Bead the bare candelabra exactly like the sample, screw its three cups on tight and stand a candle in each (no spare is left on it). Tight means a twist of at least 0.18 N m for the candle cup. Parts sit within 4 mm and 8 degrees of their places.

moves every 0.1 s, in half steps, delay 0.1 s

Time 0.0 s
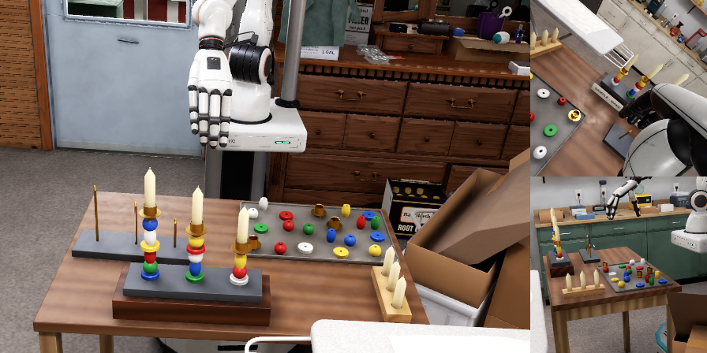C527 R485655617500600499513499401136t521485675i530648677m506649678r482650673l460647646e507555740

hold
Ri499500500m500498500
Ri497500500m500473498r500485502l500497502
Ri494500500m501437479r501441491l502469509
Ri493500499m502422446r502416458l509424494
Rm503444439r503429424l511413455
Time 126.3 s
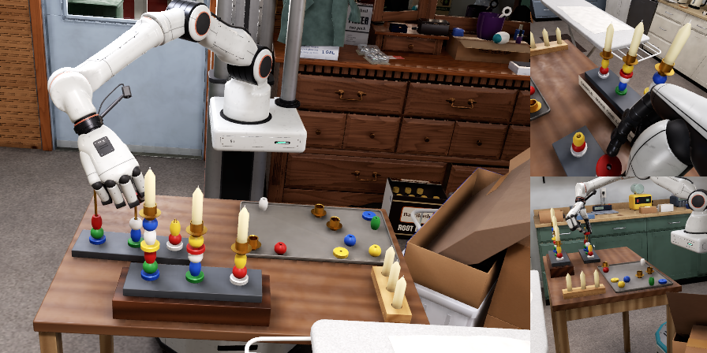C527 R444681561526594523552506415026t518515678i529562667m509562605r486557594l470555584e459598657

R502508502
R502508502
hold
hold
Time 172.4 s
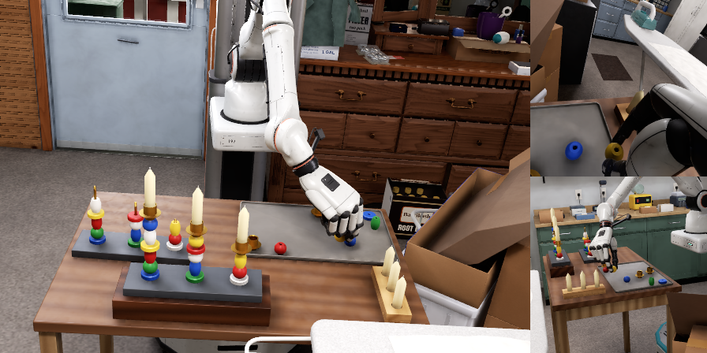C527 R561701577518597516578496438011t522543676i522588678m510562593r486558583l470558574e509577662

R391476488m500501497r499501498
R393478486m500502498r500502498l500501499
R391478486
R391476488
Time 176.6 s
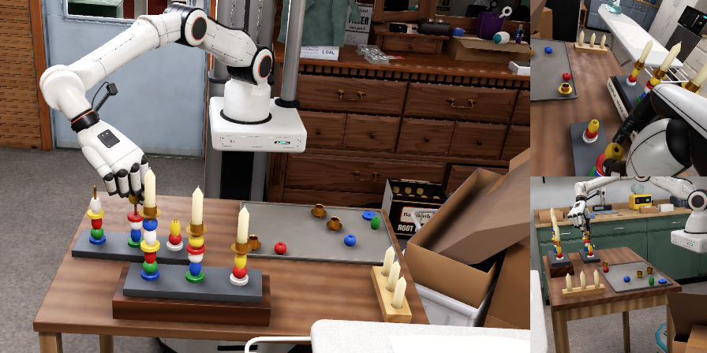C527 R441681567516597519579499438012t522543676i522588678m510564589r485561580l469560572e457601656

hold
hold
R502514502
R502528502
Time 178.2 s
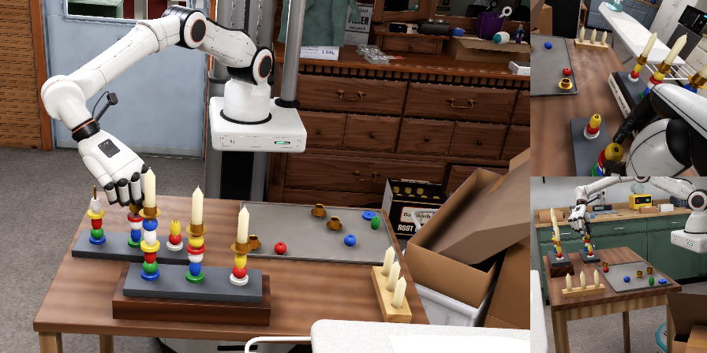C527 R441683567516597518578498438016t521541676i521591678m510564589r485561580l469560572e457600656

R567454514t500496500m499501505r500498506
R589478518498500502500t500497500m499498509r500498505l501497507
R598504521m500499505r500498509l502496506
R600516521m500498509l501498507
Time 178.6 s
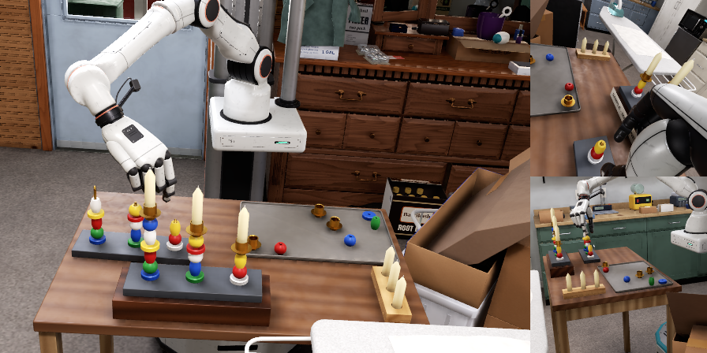C527 R459678570515597517578498438022t521537676i522597678m509562597r486558586l469556578e467586661

R600518519498500500500m500500508r500499506l501499506
R600518521498500502500l500501504
R602520522498500502500r500500503l501500502
R600518521496500500500m500500502
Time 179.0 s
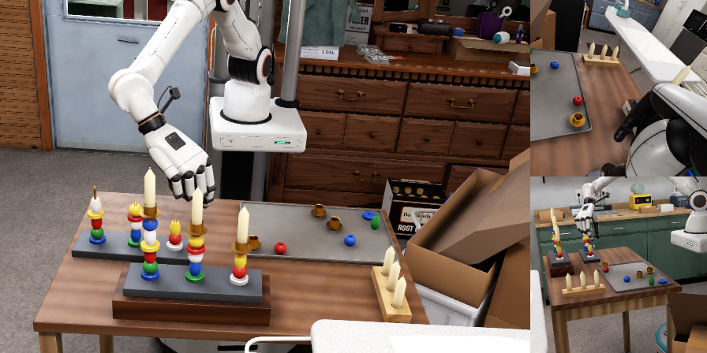C527 R481683574514598516578499438022t521536676i522597678m509562604r486557593l470556584e478577666

R598518521496500500500
R598518521
R600518519496500500500
R602520520
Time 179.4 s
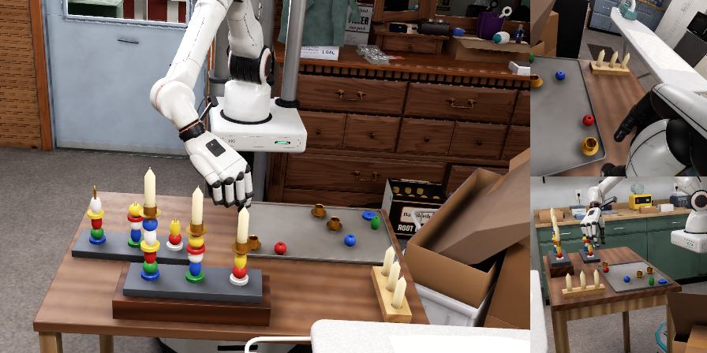C527 R506689579513598514578498438022t521536676i522597678m509562606r486557594l470555584e487571669

R598518521498500502500
R598520521496500502500
R600520519
R598520521
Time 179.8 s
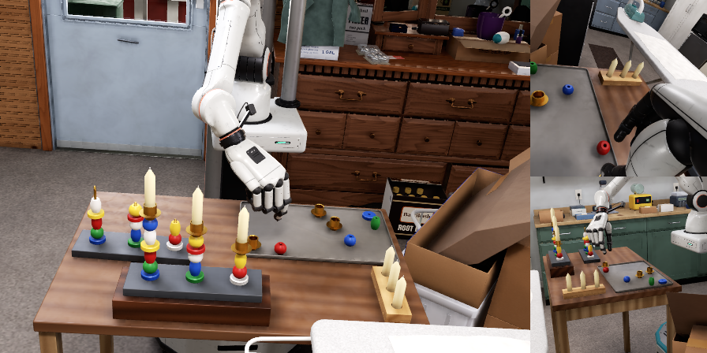C527 R525693582512598513578499438022t521536676i522597678m509562606r486557594l470555584e496569671

R600518521496500500500
R598518519
R598518519496500500500
R600520521
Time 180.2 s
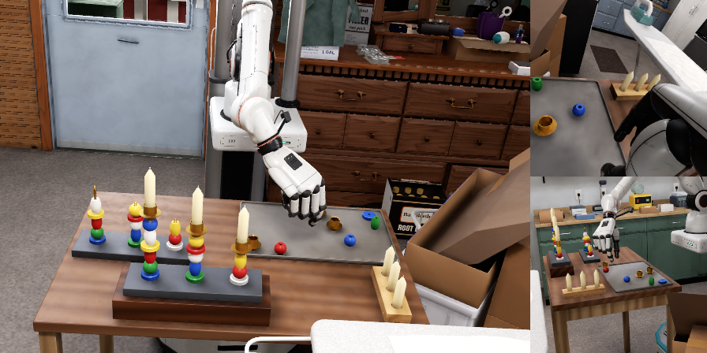C527 R547698586511599512578499438022t521536676i522597678m509562606r486557594l470555584e505568672

R600520521496500500500
R596520519
R594518519496500500500
R575514515
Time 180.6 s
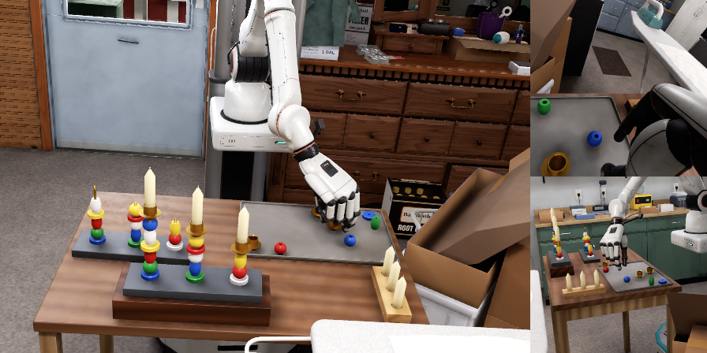C527 R569703590510599510578499438022t521536676i522597678m509562606r486557594l470555584e514569671

R553508512
R526502505
hold
hold
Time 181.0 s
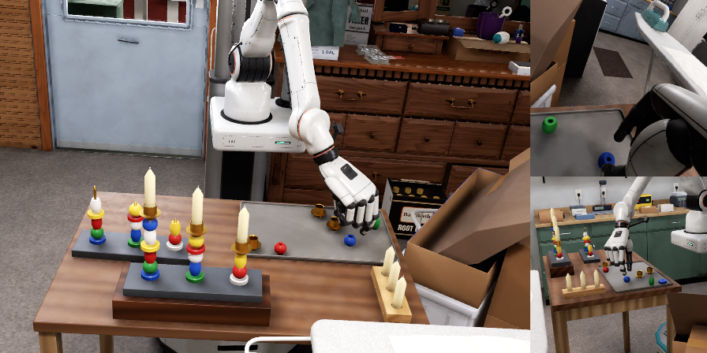C527 R576704592510599510578498438022t521536676i522597678m509562606r486557594l470555584e517570671

hold
hold
hold
hold
R496498502
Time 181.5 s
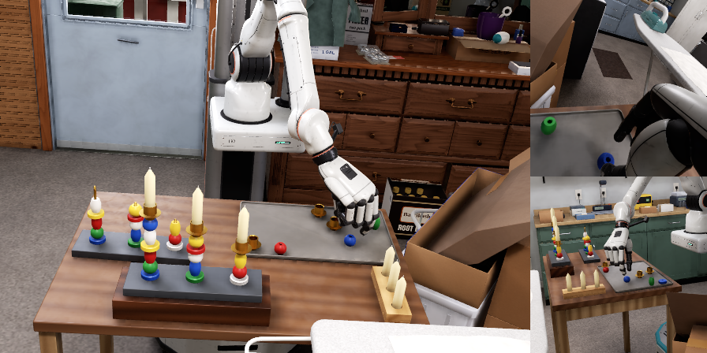C527 R576704592511599510578498438022t521536676i522597678m509562606r486557594l470555584e517570671

hold
hold
R498498500
hold
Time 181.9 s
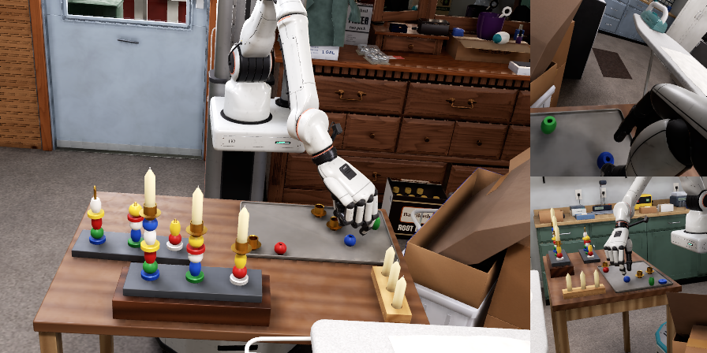C527 R576704591511599509578498438022t521536676i522597678m509562606r486557594l470555584e517570671

R498508502
R498528502498498500500
R498544502
R498544502
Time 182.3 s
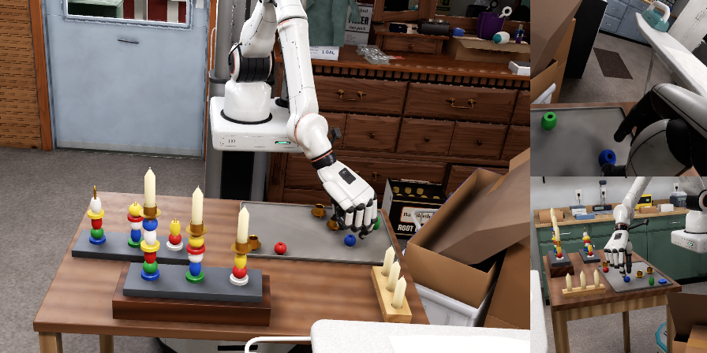C527 R576711591510599509579498439022t521536676i522597678m509562606r486557594l470555584e518573668

R498530502
R498512502
hold
hold
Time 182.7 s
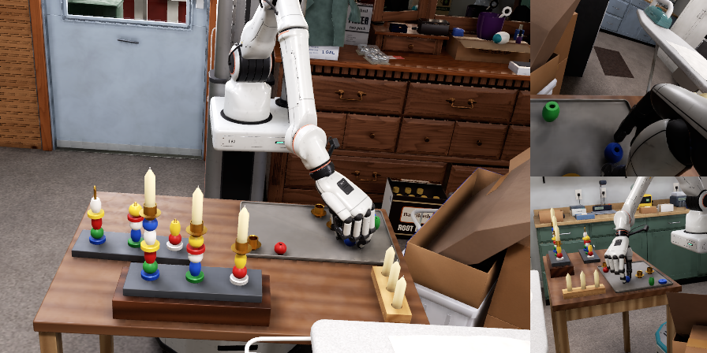C527 R576714591510599509579497438022t521536676i522597678m509562606r486557594l470555584e519575666

Rt500501500i499498500
Rt500504500i499495500
Ri500495500
Rt500504500i500494500
Rt500503500i501494500
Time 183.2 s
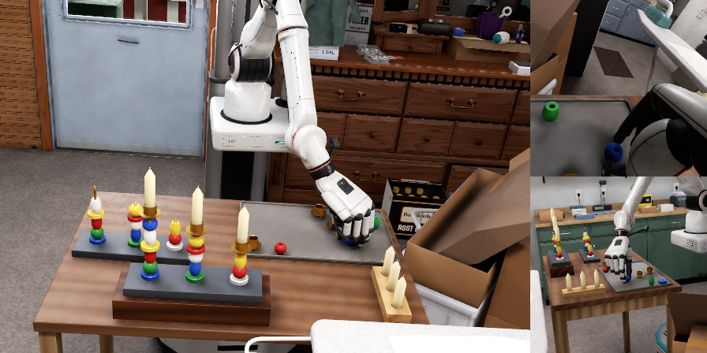C527 R576714591510599509579497438014t521541676i522591678m509562606r486557594l470555584e519575666

Rt500503500i500495500
Rt500503500i501494500
Rt500501500i500497499m500500499
Rt501505499i501493498m500500497r500500497l500500498
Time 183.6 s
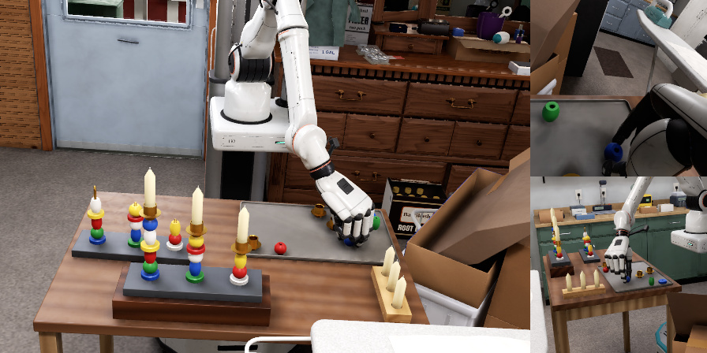C527 R576714591510599509579497438013t521541677i522588678m509562605r486557594l470555584e519575666

Rt501510497i501490496m500499495r500500496l501500496
R498496502t501511497m500500495r500500496
R488478501t501512497i502489497m500500495r500500496l501501496
R474458497m500500495r500500496l501501496
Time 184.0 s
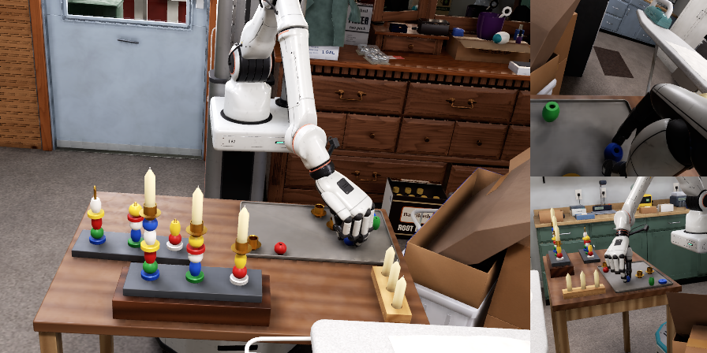C527 R575713591510599509579497438011t522542676i522587678m509562600r486557589l470556580e518574667

R443454491500502500500m500500496r500501496
R411460486502504500500m500500496r500501496l500501497
R395466482502506500500m500500496r500501496l500501497
R391470482502506500500
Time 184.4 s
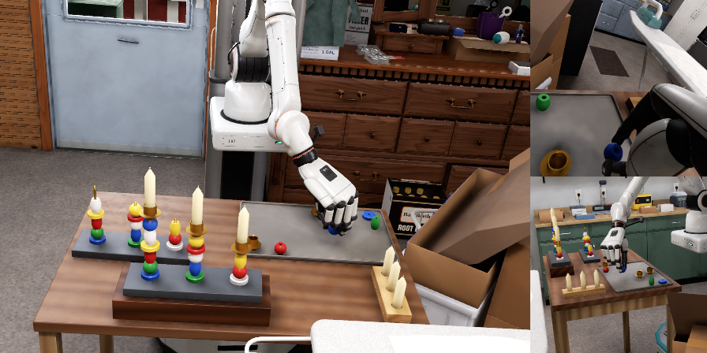C527 R558704588511599508577497436011t522542676i523587678m509562595r486558584l470557576e510569671

R391474484502504500500m500500496r500501497l500501497
R391474484502504500500
R391474484502504502500m500501497r499502498l500501498
R391472484502506502500
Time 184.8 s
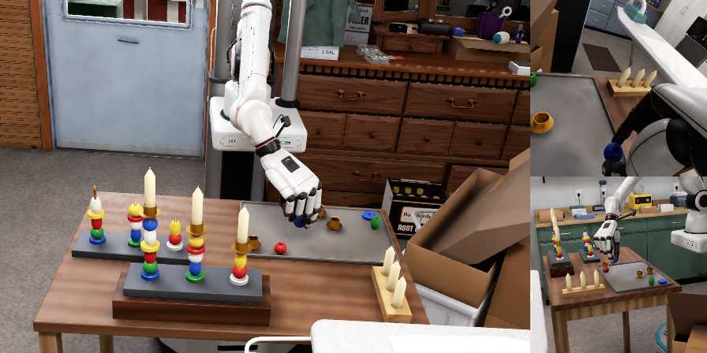C527 R535698584512599508575496433011t522542676i523587678m510562591r486559581l469559573e500567673

R391472484m500502498r499502498l500501499
R391472482502504502500
R391474482502506502500
R393474484502506500500
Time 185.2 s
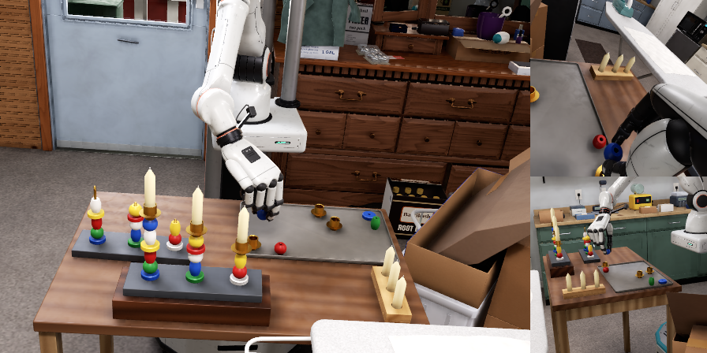C527 R508691580512599508571497430012t522542676i523587678m510564589r486560579l469560572e491567674

R391474484502504500500
R391472484502504502500
R393474484500506502500
R393474484500506502500
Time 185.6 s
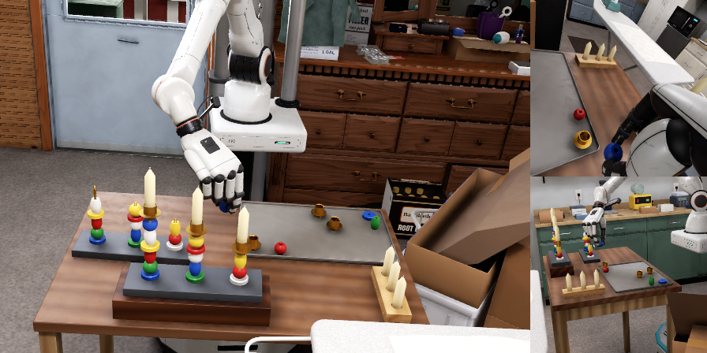C527 R485686576513599507568496427012t522542676i523587678m510564589r486560579l469560572e483569673

R391472484502504502500
R393472484502504502500
R393472482500506500500
R395474484500506500500
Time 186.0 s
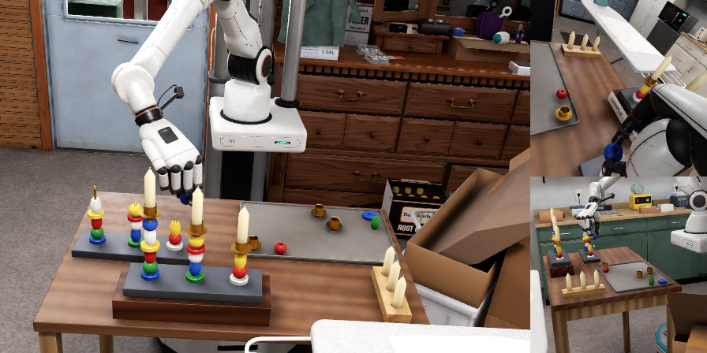C527 R464680573513599507566497425012t522542676i523587678m510564589r486560579l469560572e473574671

R395474484502506502500
R395474484
R397474484500504502500
R395474484500506502500
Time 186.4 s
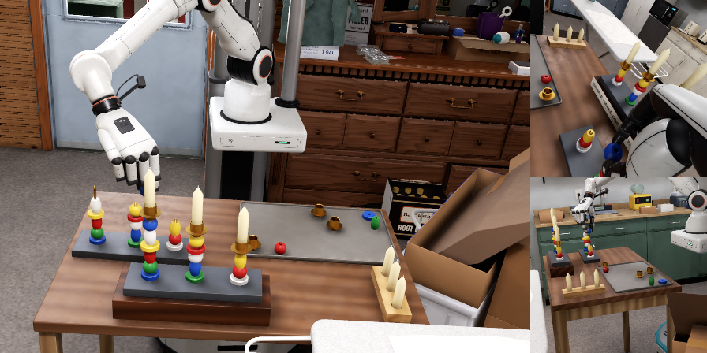C527 R441675569513599507564497423012t522542676i523587678m510564589r486560579l469560572e463583667

R397472484500506500500
R401474485500506500500
R417480487
R443484491500504502500
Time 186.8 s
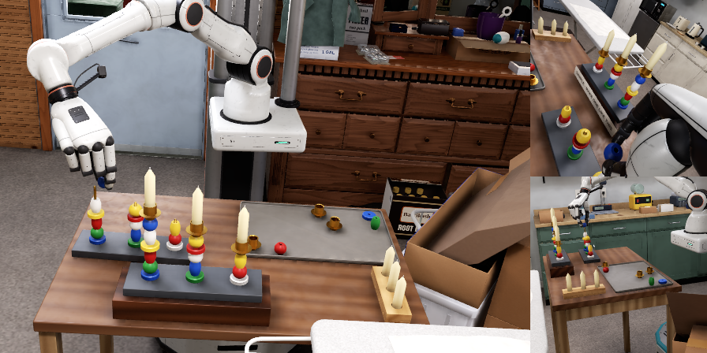C527 R419669565514599507561497421012t522542676i523587678m510564589r486560579l469560572e451597663

R472490497
Rt502512497r500501500
R502498500
hold
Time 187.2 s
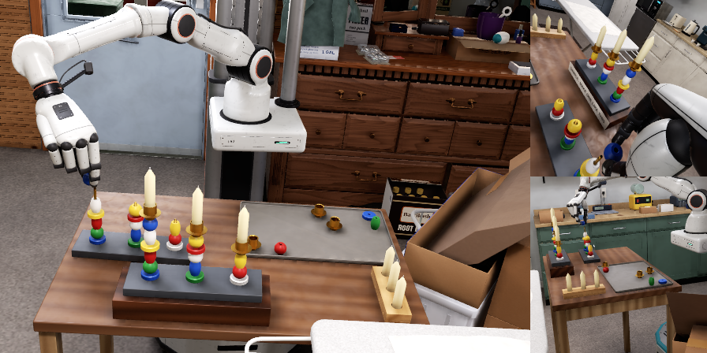C527 R415668564513599507560498420012t522542676i523587678m510564589r486561580l469560572e449601662

R502498502
R504498504
R509500511498500502500
R516502520498500504500
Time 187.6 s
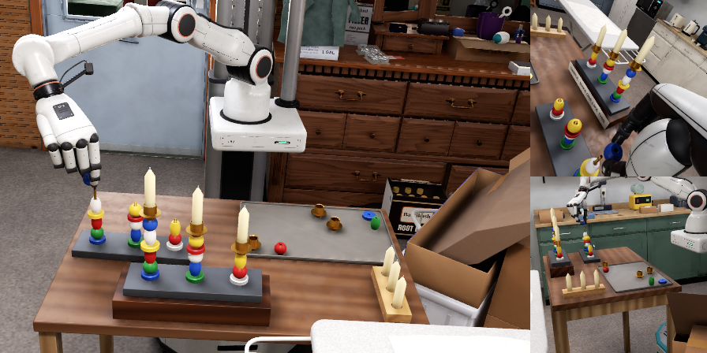C527 R415669565513599506560498420012t522542676i523587678m510564589r486561580l469560572e450598663

R514504520
R507506509
R500508502
R502510502
